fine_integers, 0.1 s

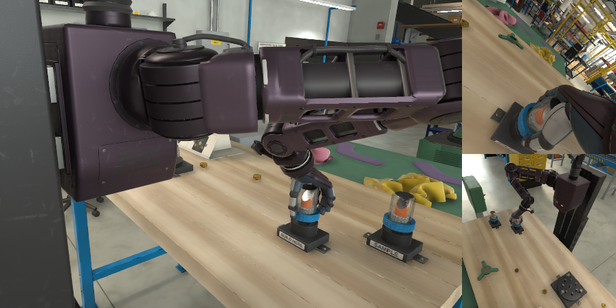R 401 -127 70, 0 1 -100, 99 -16 0, 53, tips 13 6 104, 19 71 105, 4 72 105, -11 66 102, -23 68 92. Base. Camera -154 -488 380, 65 70 -29, 74 -67 4
40124,-12739,7024,-23893,-20294,-100,5348,1252,573,10438,1904,7149,10547,358,7213,10520,-1097,6583,10237,-2274,6770,9155,0,0,0

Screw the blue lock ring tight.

40142,-12996,7044,-24281,-19855,2,5589,1288,428,10436,1905,7452,10543,355,7521,10513,-1099,6886,10237,-2274,7020,9155,-9,8,1
